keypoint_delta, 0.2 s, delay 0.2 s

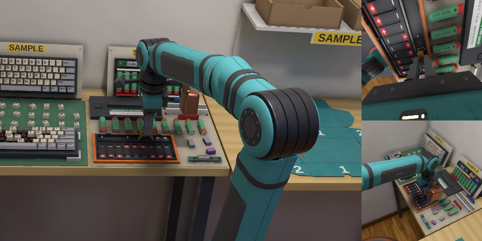R 14 875 1408, 1 100 0, -16 0 99, 13. Camera 917, 6 51 86, 99 -12 0

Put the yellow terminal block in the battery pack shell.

R500507500498500513502500488
